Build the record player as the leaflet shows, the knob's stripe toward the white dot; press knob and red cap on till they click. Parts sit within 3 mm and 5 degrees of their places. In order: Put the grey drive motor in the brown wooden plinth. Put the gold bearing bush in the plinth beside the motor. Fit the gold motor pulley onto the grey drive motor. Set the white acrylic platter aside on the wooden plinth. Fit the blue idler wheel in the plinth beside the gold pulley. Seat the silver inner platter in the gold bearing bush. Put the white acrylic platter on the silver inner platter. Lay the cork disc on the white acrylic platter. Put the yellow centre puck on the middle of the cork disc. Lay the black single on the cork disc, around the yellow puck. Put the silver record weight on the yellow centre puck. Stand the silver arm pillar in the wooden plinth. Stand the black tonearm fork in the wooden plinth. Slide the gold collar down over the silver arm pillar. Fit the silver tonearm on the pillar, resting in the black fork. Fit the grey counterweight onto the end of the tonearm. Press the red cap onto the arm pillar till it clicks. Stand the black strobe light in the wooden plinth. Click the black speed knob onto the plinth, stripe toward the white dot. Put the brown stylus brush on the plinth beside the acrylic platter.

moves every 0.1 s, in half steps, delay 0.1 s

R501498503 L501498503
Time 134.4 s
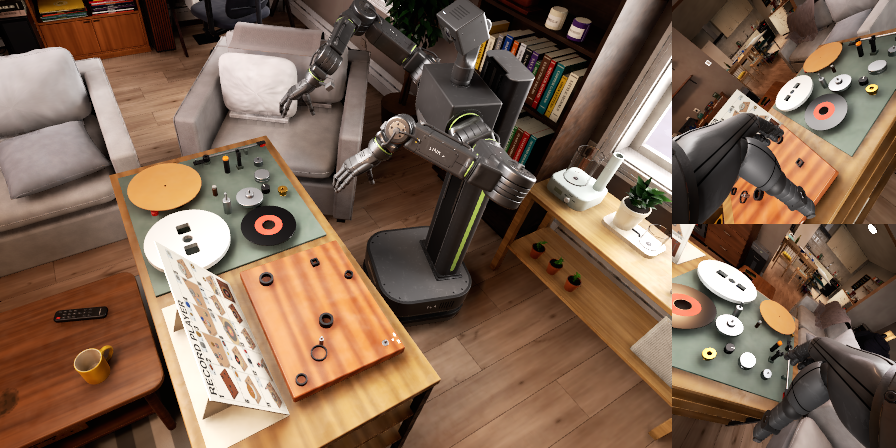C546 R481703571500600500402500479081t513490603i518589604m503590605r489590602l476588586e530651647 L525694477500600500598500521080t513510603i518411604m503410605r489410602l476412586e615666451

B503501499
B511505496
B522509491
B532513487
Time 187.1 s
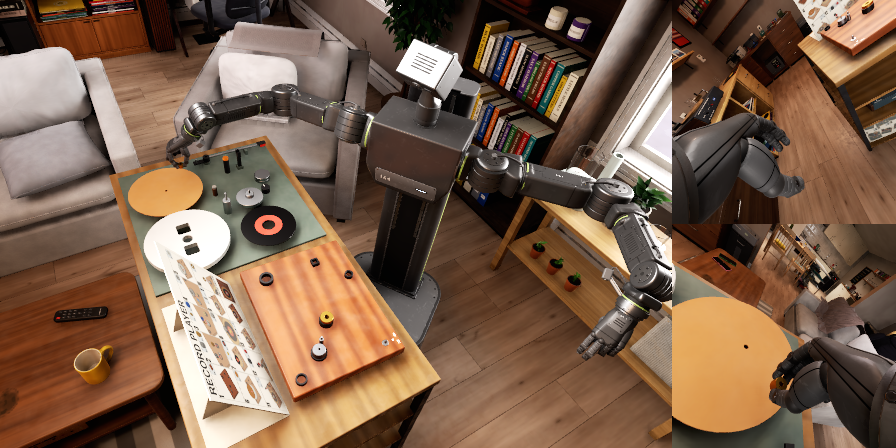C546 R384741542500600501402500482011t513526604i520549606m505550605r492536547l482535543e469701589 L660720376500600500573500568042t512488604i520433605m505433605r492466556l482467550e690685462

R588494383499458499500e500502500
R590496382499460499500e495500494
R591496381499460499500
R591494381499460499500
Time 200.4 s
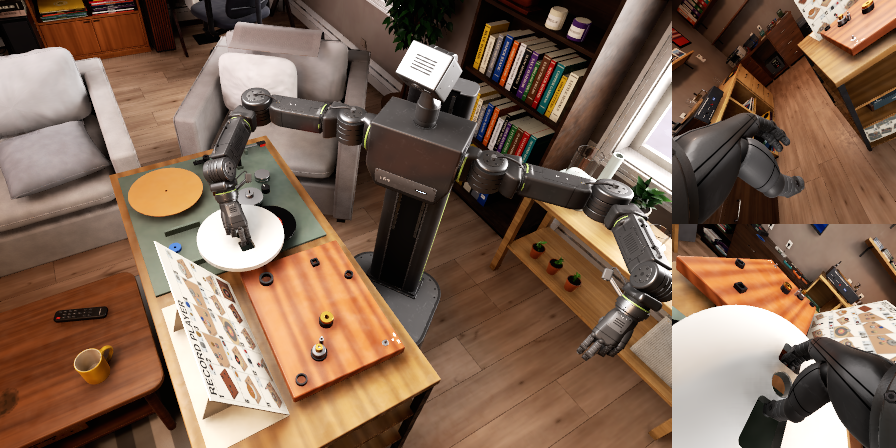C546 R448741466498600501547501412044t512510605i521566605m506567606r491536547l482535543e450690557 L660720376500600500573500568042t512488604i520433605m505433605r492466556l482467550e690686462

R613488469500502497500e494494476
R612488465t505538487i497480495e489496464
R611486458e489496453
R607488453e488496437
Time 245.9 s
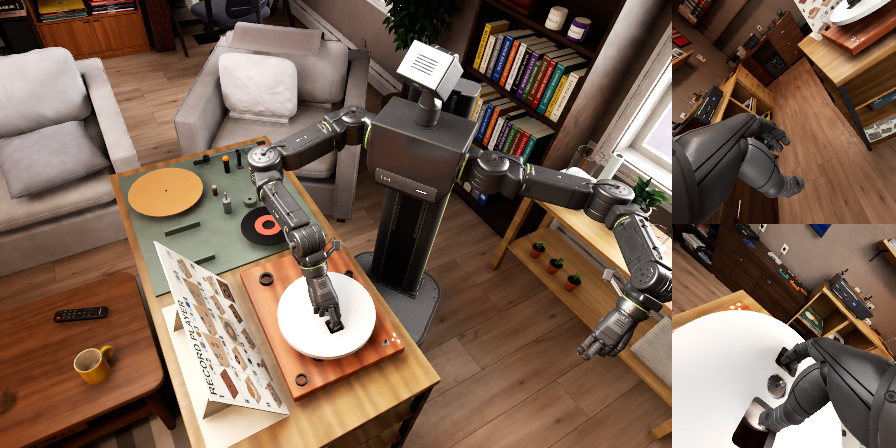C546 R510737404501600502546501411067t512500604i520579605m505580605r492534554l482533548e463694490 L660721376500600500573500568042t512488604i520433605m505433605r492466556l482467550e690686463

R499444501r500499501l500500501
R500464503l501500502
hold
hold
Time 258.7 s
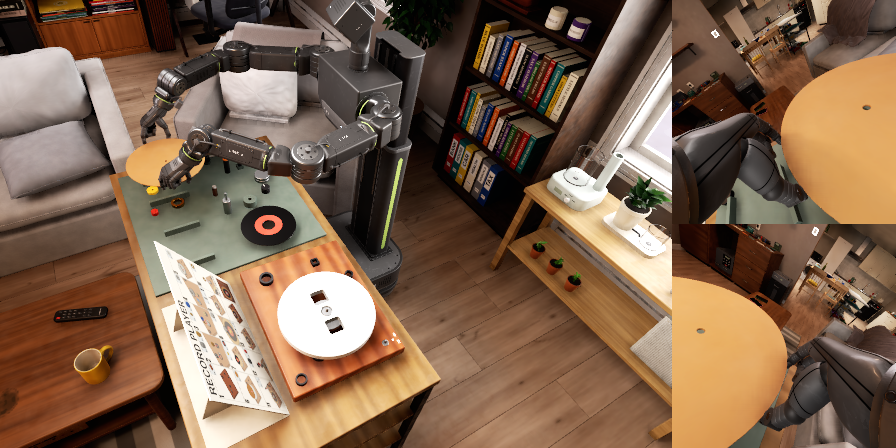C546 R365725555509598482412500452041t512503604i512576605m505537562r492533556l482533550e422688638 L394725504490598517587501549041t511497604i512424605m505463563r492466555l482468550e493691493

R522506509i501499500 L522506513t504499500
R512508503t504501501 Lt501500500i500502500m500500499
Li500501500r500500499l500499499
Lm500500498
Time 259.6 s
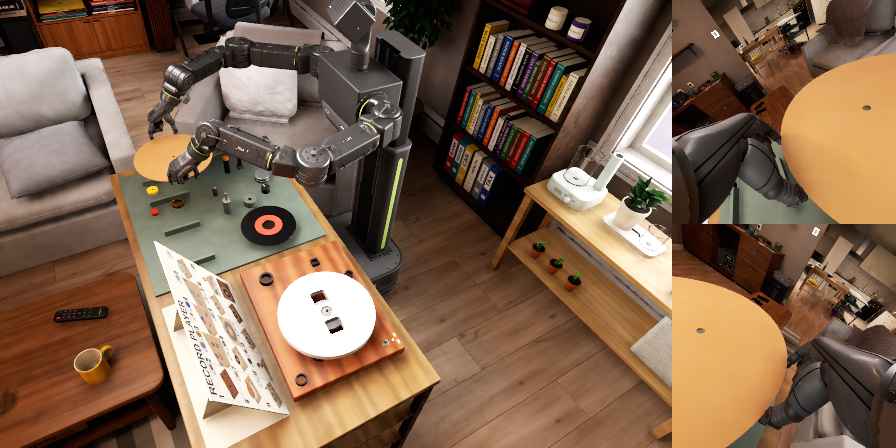C546 R369724558510598483413500452041t512503605i513576605m505537562r492533556l482533550e423688643 L398724506490598517587500549041t511498605i512424606m505463561r492466555l482467549e496691489

Ri500499501 B495525495
B494534494
Ri500498501 B493541493
Rt502501500 B492548491
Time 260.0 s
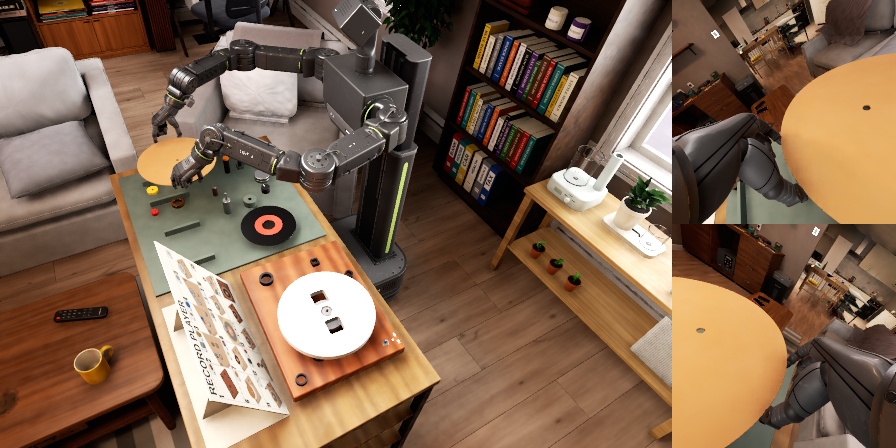C546 R375724553510598482412500453041t513503605i513576606m505537562r492533556l482533550e429688637 L403724501491598517588500548041t511498605i512424606m505463561r492466555l482467549e501691482

Rt500501500i500499500r500500499l500500499 B491554490
Rm500500499 B490560489
Rt501501500 B489565488
B489568488
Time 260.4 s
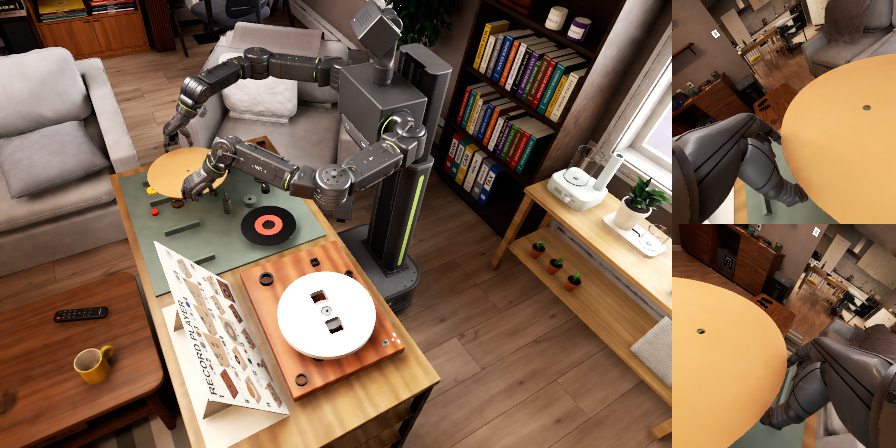C546 R388724540509598482411500455041t511503604i512576606m505537562r492533555l482533549e445688622 L414724487491598517589500545041t511498605i512424606m505463561r492466555l482467549e512691466

B488571488
B488572487
B488572486
B488571487
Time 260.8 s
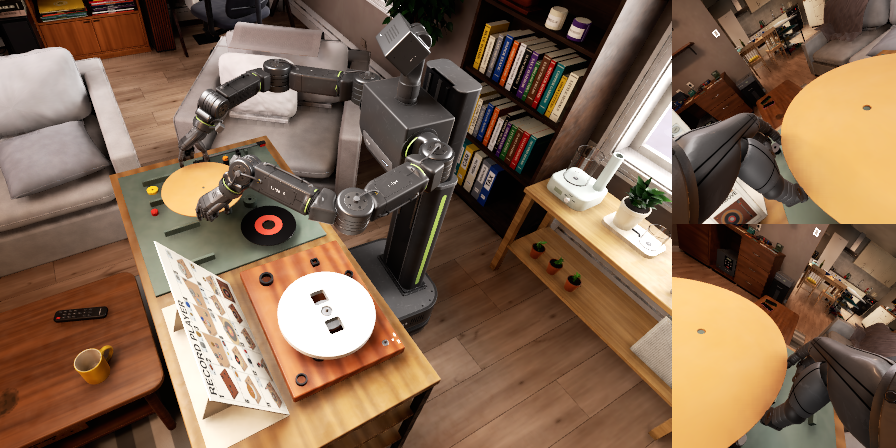C546 R404724522508598482409500459041t511503604i512576606m505537561r492533555l482533549e464688603 L429724468492598518591500542041t511498605i512424606m505463561r492466555l482467549e525691444

B488570488
B489567488
B490563489
B491558490
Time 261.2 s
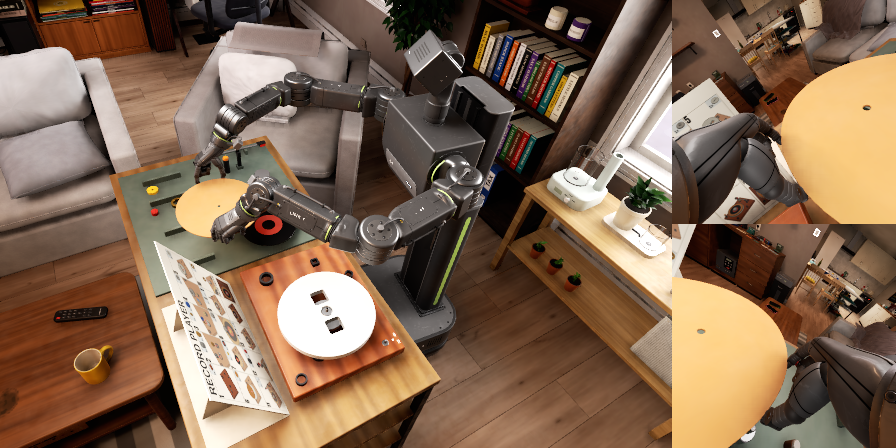C546 R418724506508598482408500462041t511503604i512576606m505537561r492533555l482533549e483688582 L441724451492598518592500539041t511498605i512424606m505463561r492466555l482467549e538691421

B491552491
B492545491
B493538493
B495530494
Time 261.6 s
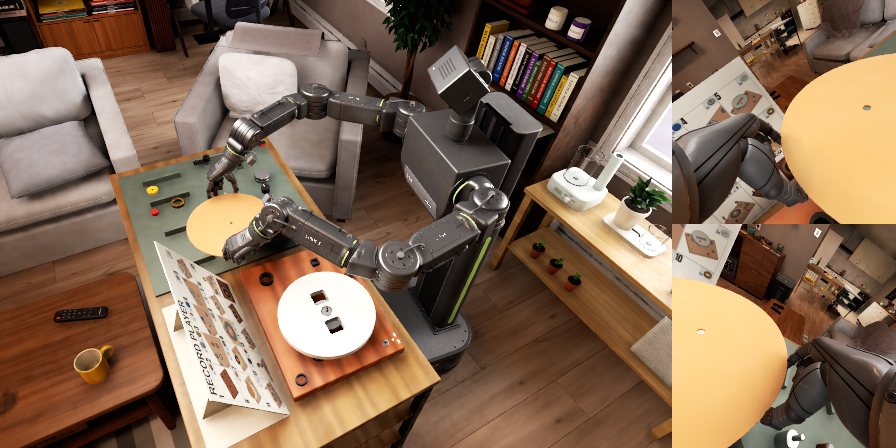C546 R432724489507598482407500465041t511503604i512576606m505537561r492533555l482533549e496688566 L453724434493598519593500536041t511498605i512424606m505463561r492466555l482467549e547691404

B496522496
B498513498
hold
hold
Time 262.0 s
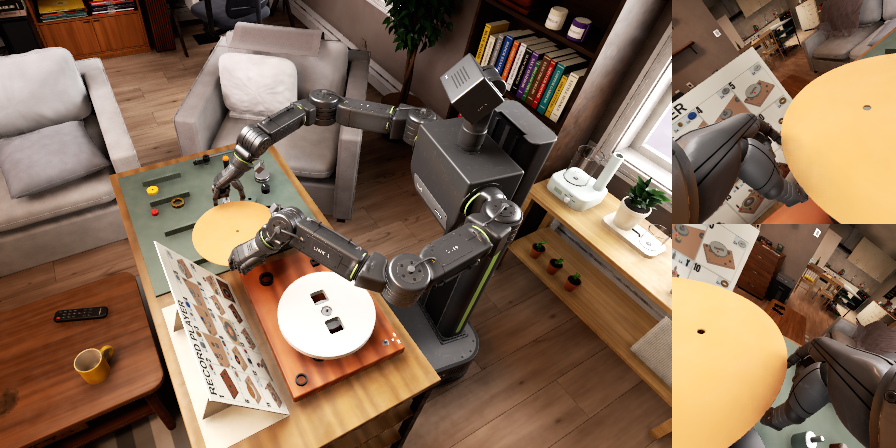C546 R437724482507598482406500466041t511503604i512576606m505537561r492533555l482533549e502688559 L457724427493598519594500535041t511498605i512424606m505463561r492466555l482467549e551691396

hold
hold
hold
R515482487 L515482491
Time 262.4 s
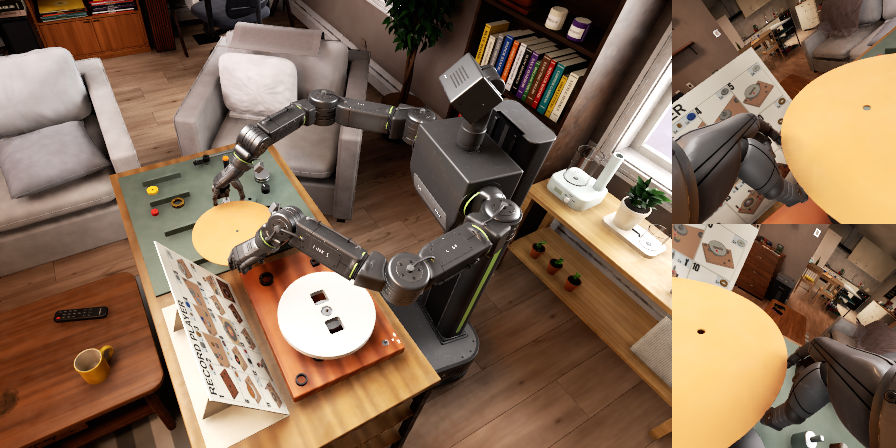C546 R436724483507598481406500466041t511503604i512576606m505537561r492533555l482533549e502688559 L457724428493598518594500535041t511498605i512424606m505463561r492466555l482467549e551691396

R524470478500498500500 L527470482
R545472457500494500500 L555474464500494500500
R563486439500490500500 L582488450500490500500
R576502426500488500500 L599502438500488500500e579502420
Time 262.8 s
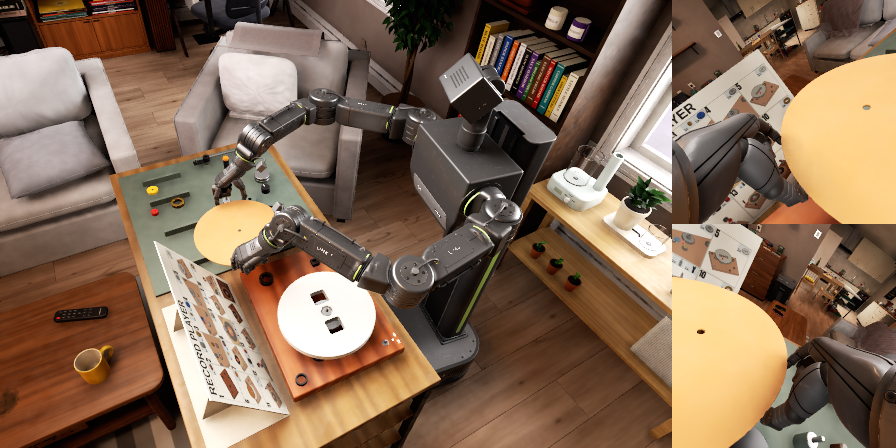C546 R439721480507598481406500465041t511503604i512576606m505537561r492533555l482533549e502687558 L460721425493598518594500535041t511498605i512424606m505463561r492466555l482467549e554690392

R583510418500486500500 L606510432500488500500e589490419
R583512418500486500500 L608514432502488500500e596488423
R585512418500486500500 L608514432502488498500
R584512420500486500500 L607514434502488498500
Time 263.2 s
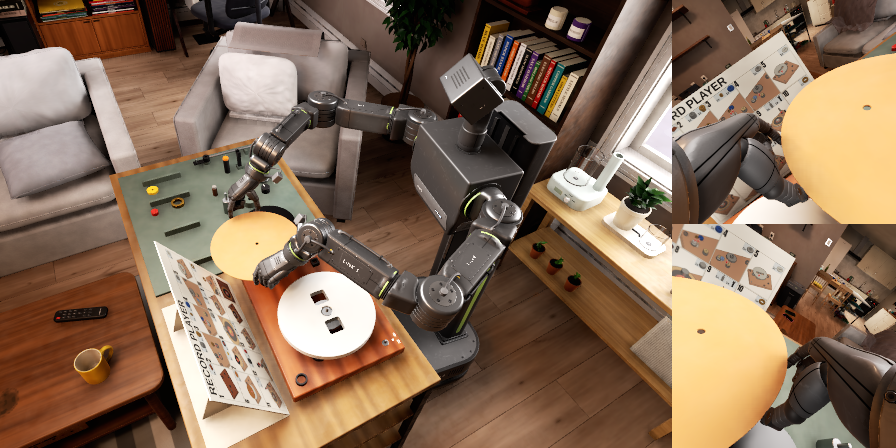C546 R451722468508598482409500459041t511503604i512576606m505537561r492533555l482533549e501687554 L476722414491598518591501542041t511498605i512424606m505463561r492466555l482467549e567689379

R585514418500486500500e494502453 L607514434500488498500
R582514420500486500500e494502449 L607514434500488498500
R585514418500486500500e495502441 L607514434500488498500
R585514418500486500500e497506442 L607514434500486498500
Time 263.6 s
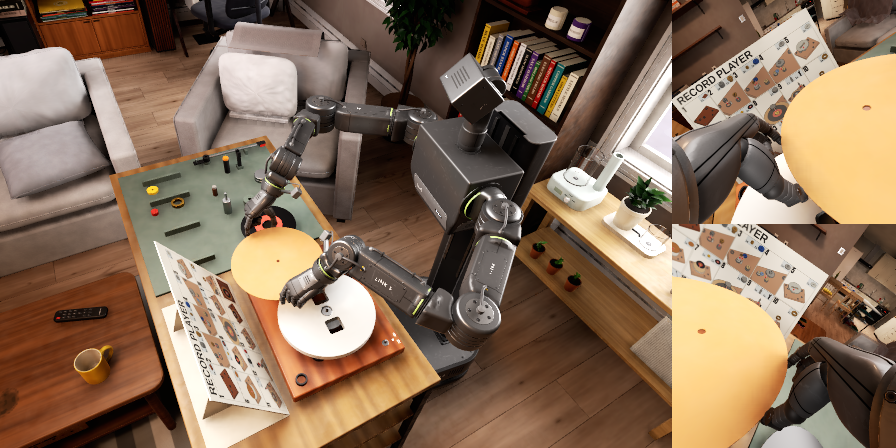C546 R464724455509598483412500452041t511503604i512576605m505537561r492533555l482533549e500687548 L493725403490598517588501548042t511498605i512424606m505463561r492466555l482467549e584690369

R585514418500488500500e497506436 L605514434500486498500
R582514420500488500500e499506432 L605512436500488498500
R582514420500486500500e501504430 L605514436500488500500
R582516422498486500500 L605516438500488500500
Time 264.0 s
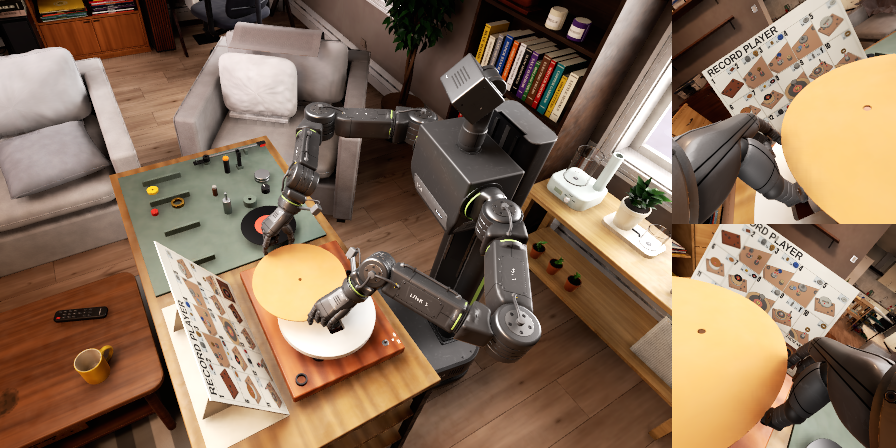C546 R477727442510598484416500446041t511503604i512576605m505537561r492533555l482533549e500688538 L509727392488598517584501555042t511498605i512424606m505463561r492466555l482467549e603690364

R576518426498486500500 L599520444500488498500
R559530444 L574530458500490498500
R539540467 L546540476
R519534485 L523534490
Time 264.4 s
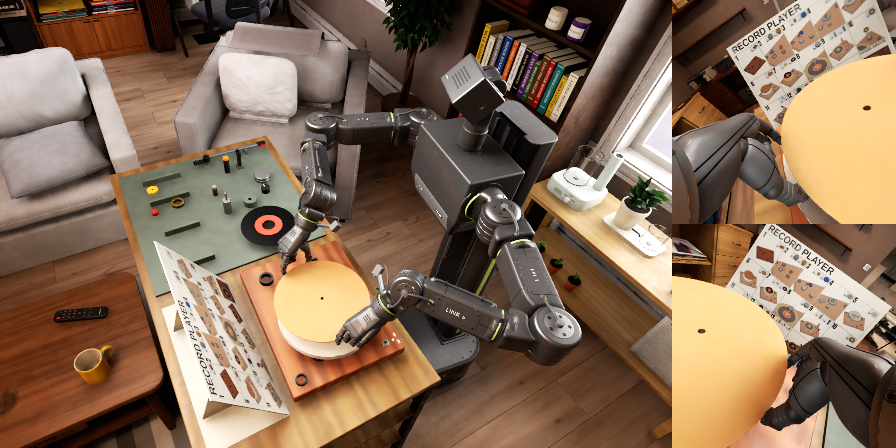C546 R490730429511598485420500440041t511503604i512576605m505537561r492533555l482533549e501689527 L525730382487598516580501560042t511498605i512424606m505463561r492466555l482467549e621690364

hold
L504506502
hold
hold
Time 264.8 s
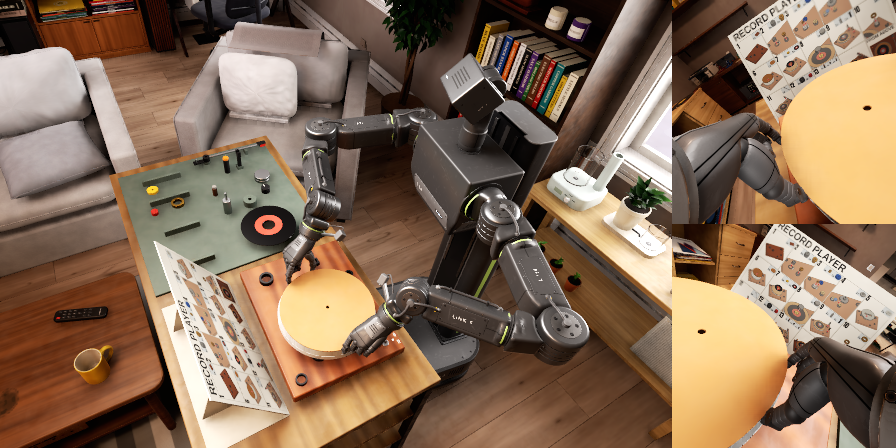C546 R492735427512598485421500439041t511503604i512576605m505537561r492533555l482533549e501692525 L528735381488598516579500561042t511498605i512424606m505463561r492466555l482467549e625690365

hold
R500502506 L500502506
R499506508 L499506508
R499510508 L499510510
R500512506 L499510508
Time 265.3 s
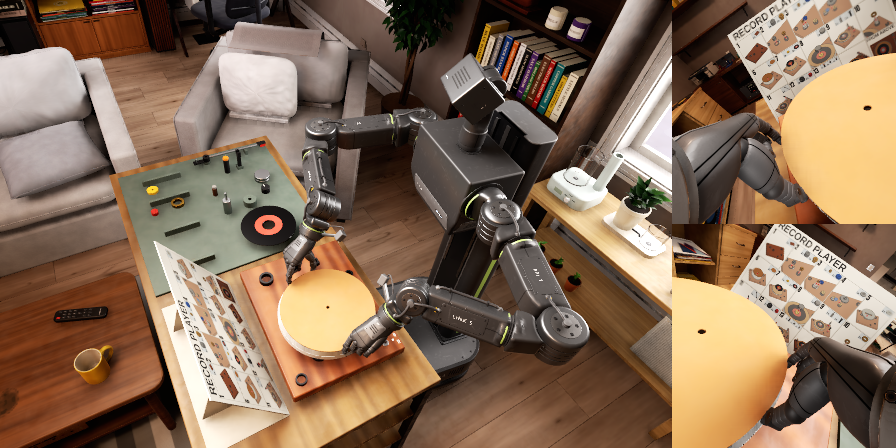C546 R492735427512598484421500439041t511503604i512576605m505537561r492533555l482533549e501692525 L528735381488598516579500561042t511498605i512424606m505463561r492466555l482467549e625690365

L500508506
hold
hold
hold
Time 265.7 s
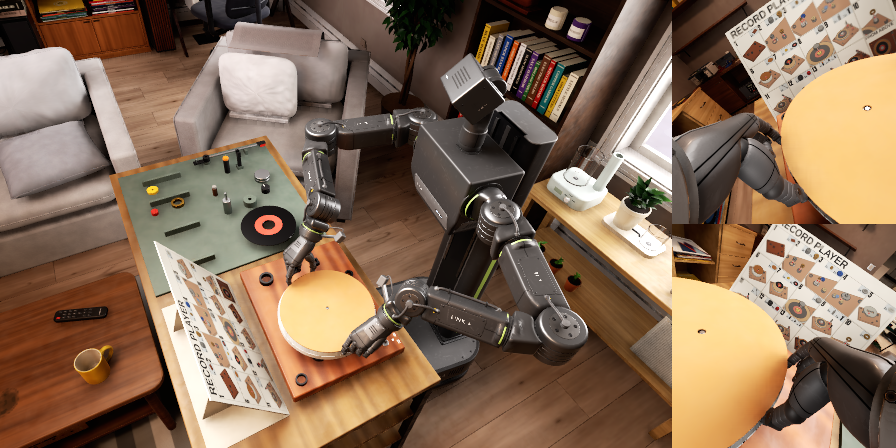C546 R492737428512598484421500439041t511503604i512576605m505537561r492533555l482533549e501693525 L528737381488598516579500561042t511498605i512424606m505463561r492466555l482467549e624690365

R498500506m500500499r500501499 L502500500t502499500
R495500510t502498500i501501500m500499500 L504500496t502501500i501499500
R493500513t502494500i501505500m500500501r500500501 L508500495t502505500i501495500m500500501
R491500513t501492500i501508500l500500501 L509500493t501508500i500492500m500500502r499500501l500500501
R491500513t500493500m500500501 L511500493i500493500
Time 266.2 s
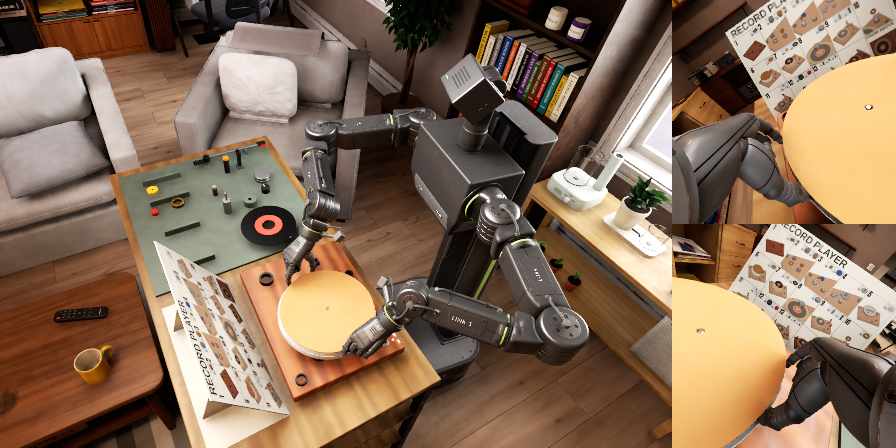C546 R491737429512598484421500439044t513501604i513578606m505536561r492534554l482533549e501693526 L528737380488598516579500561044t512500605i513422606m505463561r492466555l482467549e625690365

R491498513 L509498493r500500501
R495482512 L506482494
R497464508e498474500 L504464498
R500450504 L502450500
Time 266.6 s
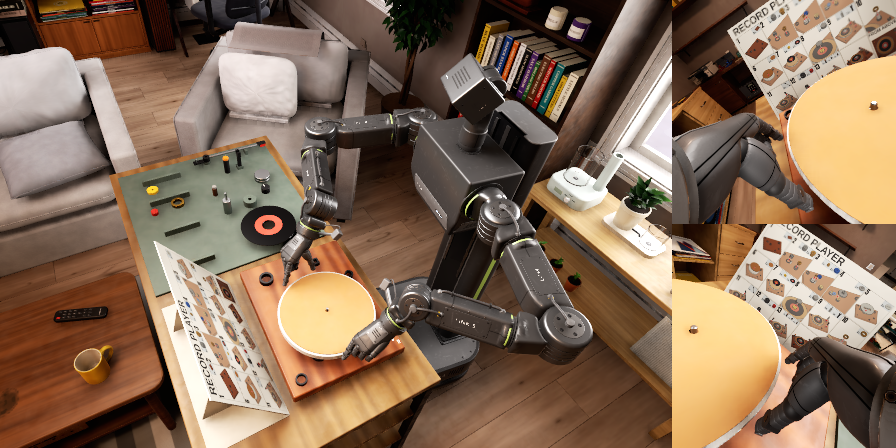C546 R490737430512598484421500439054t512494604i513584605m505536562r492534555l482533550e501693528 L529737379488598516579500561054t513506604i513416606m505463563r492466556l482467550e627690365

R500450502 L502450502
R502464502 L502462502
R502480502
hold
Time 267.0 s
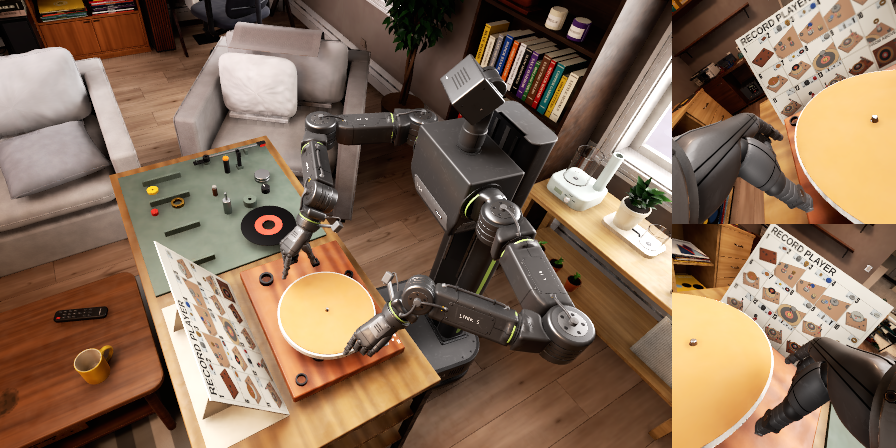C546 R490729430512598484421500439054t512494604i513584605m505536562r492534555l482533550e500689528 L530730379488598516579500561054t513506604i513417606m505463563r492466556l482467550e627689365

hold
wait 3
R500500504 L500498504
R500500506 L500498506
hold
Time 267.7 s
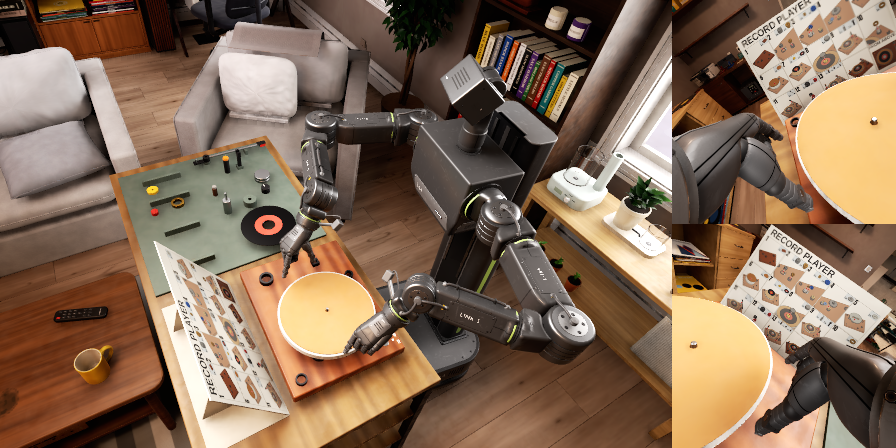C546 R490729430512598484421500439054t512494604i513584605m505536562r492534555l482533550e500688528 L529729379488598516579500561054t513506604i513417606m505463563r492466556l482467550e627689365

L500498504
hold
hold
R500498502 B500498503
B500490512
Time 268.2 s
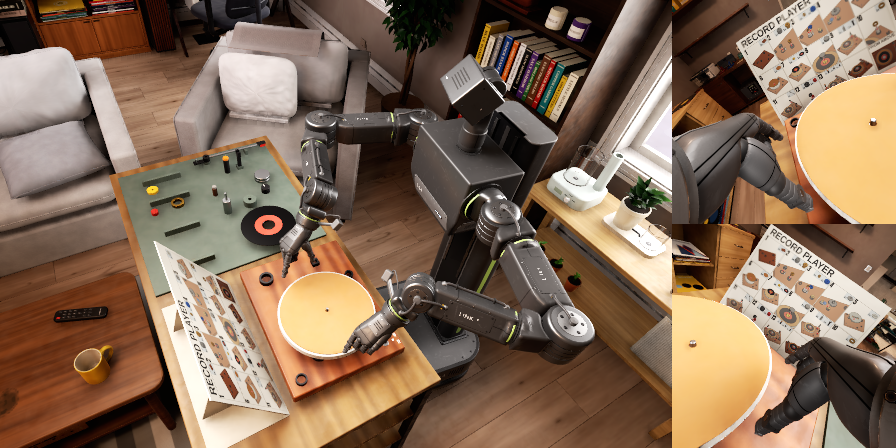C546 R490729431512598484421500439054t512494604i513584605m505536562r492534555l482533550e500688528 L529729379488598516579500561054t513506604i513417606m505463563r492466556l482467550e627689365

B501479526
B502468540
B503458551
B504450561
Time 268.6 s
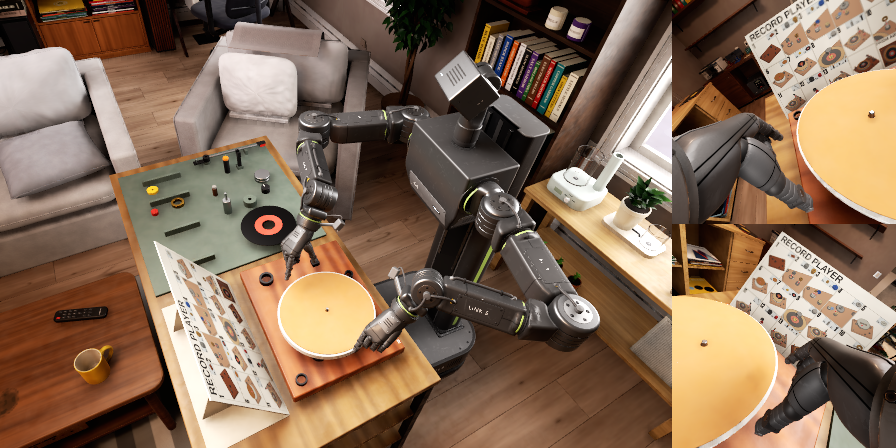C546 R492729429513598485426500433054t512494604i513584605m505536562r492534555l482533550e495688528 L536729381486598515574500568054t513506604i513417606m505463563r492466556l482467550e632689373

B505444570
B506440575
B506438577
B506438577
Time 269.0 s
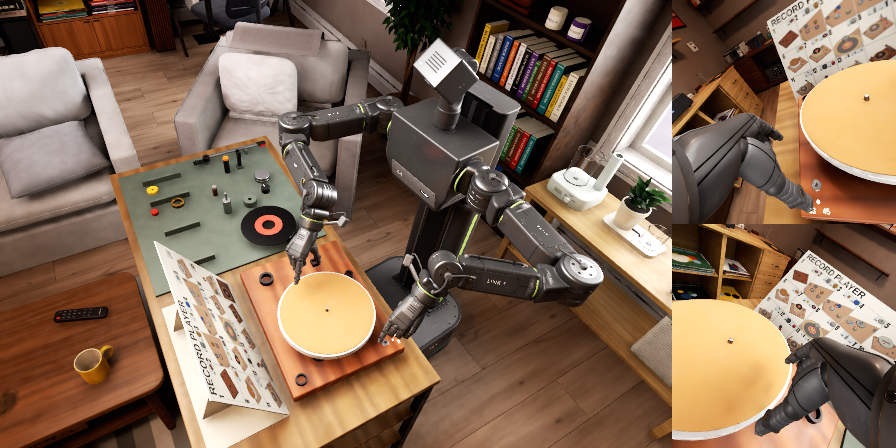C546 R497729428516598488441500419054t512494604i513584605m505536562r492534555l482533550e481688525 L550729389484598512558500581054t513506604i513417606m505463563r492466556l482467550e645689400

B505440575
B505445569
B504451561
B503459551
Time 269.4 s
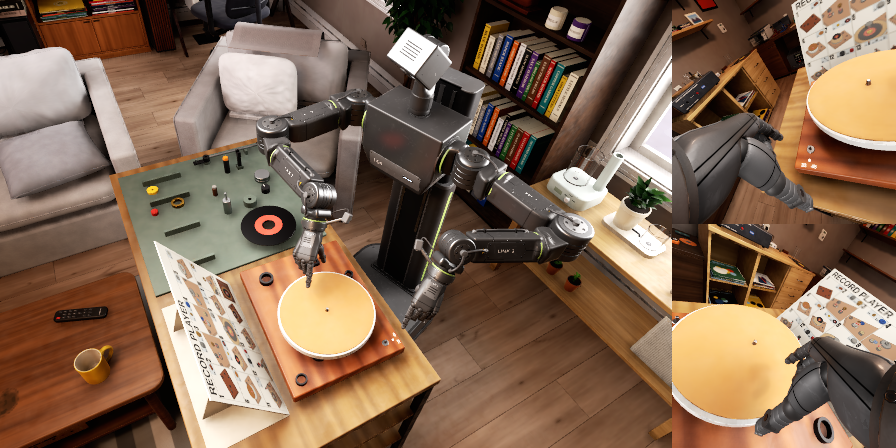C546 R502728427518598492460500409054t512494604i513584605m505536562r492534555l482533550e466688518 L562729401482598508540500592054t513506604i513417606m505463563r492466556l482467550e654689432

B502469539
B501480525
B500491511
hold
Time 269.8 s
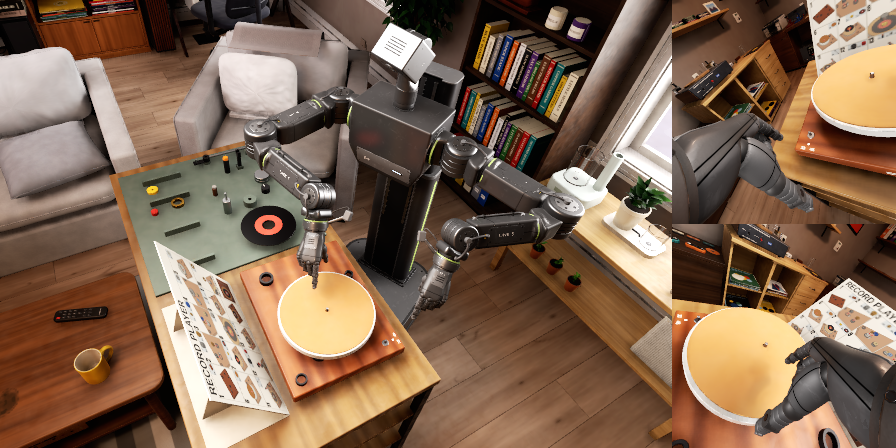C546 R504729427519598494469500405054t512494604i513584605m505536562r492534555l482533550e459688513 L566729407481598506531500595054t513506604i513417606m505463563r492466556l482467550e655689449

hold
hold
hold
hold
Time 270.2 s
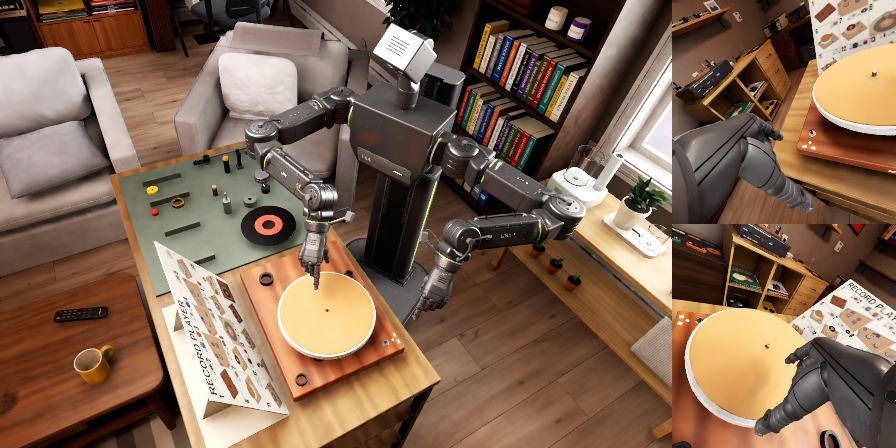C546 R505729426518598494469500405054t512494604i513584605m505536562r492534555l482533550e458688513 L567729406481598506531500595054t513506604i513417606m505463563r492466556l482467550e655689450

R488482511t500506500i499496500 L499478504
R475470521500502500500t500511500i499491500 L500460503498504499500
R446474541502508501500t500512500i500490500 L500456503497514497500
R418492562503512503500t500506500 L497464503495528493500
